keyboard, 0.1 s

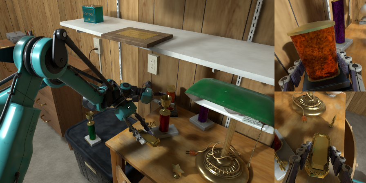R 34 582 660, 62 63 -47, -60 -1 -80, 48. L 181 589 948, 97 21 -10, -10 0 -99, 72. Camera 658, 0 49 87, 100 0 0

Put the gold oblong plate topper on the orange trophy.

R> a5 r14 w11 i1 q8 j1 x14 L> x10
